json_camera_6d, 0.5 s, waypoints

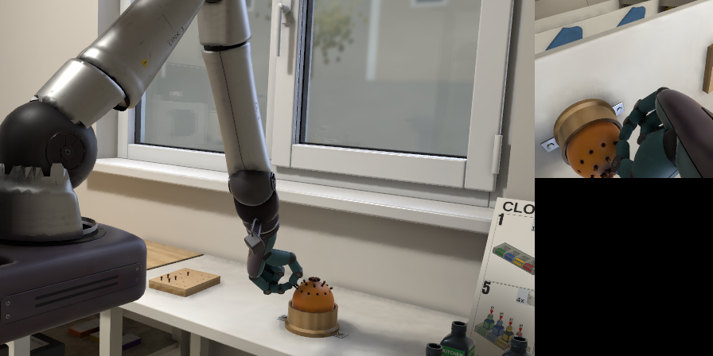R 50 202 1086, 74 57 36, -67 59 44, 0, tips 18 37 107, 20 52 108, 7 44 65, -10 42 58, -22 41 52. Base. Camera 410, 5 -99 -12
{"arm": {"position": [0.050, 0.202, 1.086], "rotation": [-0.043, 0.568, -0.822, -0.673, 0.592, 0.444], "gripper": 0.000, "thumb": [0.018, 0.037, 0.107], "index": [0.020, 0.052, 0.108], "middle": [0.007, 0.044, 0.065], "ring": [-0.010, 0.042, 0.058], "little": [-0.022, 0.041, 0.052]}, "base": [0.000, 0.000, 0.000]}

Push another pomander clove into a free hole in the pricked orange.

{"arm": {"position": [0.056, 0.208, 1.089], "rotation": [-0.043, 0.558, -0.829, -0.639, 0.623, 0.452], "gripper": 0.000, "thumb": [0.019, 0.042, 0.104], "index": [0.020, 0.049, 0.106], "middle": [0.006, 0.044, 0.065], "ring": [-0.010, 0.042, 0.058], "little": [-0.021, 0.041, 0.052]}, "base": [0.000, 0.000, 0.000]}
